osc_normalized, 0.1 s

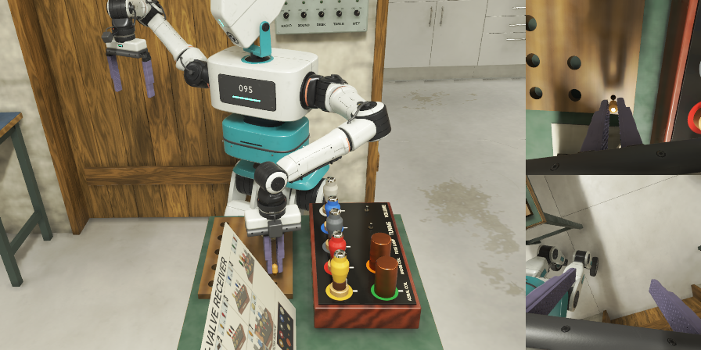R 254 -359 1145, 0 0 -100, 0 -100 0, 128. L 542 302 873, 0 0 -100, -62 78 0, 15. Base. Camera 1426 815 1724, -74 -45 -50, -49 87 -5

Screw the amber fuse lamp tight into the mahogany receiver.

[0.000, 0.000, 0.000, 0.000, 0.000, 0.000, -1.00, -0.001, 0.001, 0.151, 0.000, 0.000, 0.000, 0.83, 0.000, 0.000, 0.000]
